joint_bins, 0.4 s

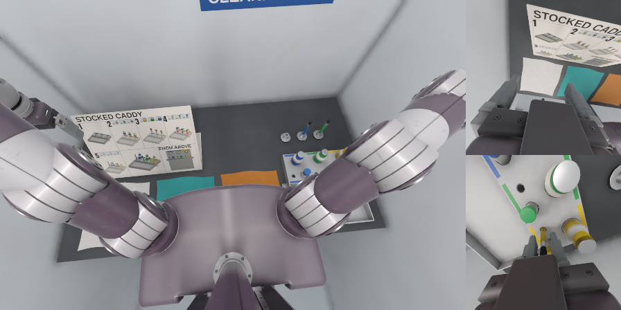R joints 59 35 39 93 1 14 -135, 240 -491 90, 0 0 -100, 96 -27 0, 28. L joints 45 26 -6 109 0 52 -45, 337 462 342, 0 0 -100, 0 -100 0, 94. Torso joints 802. Base. Head -6 66. Camera 1 -7 855, 40 -4 -91, -10 -100 0

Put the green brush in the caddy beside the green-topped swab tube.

126 91 116 149 127 157 131 76 128 128 128 128 128 128 128 255 128 128 128 128 128 128
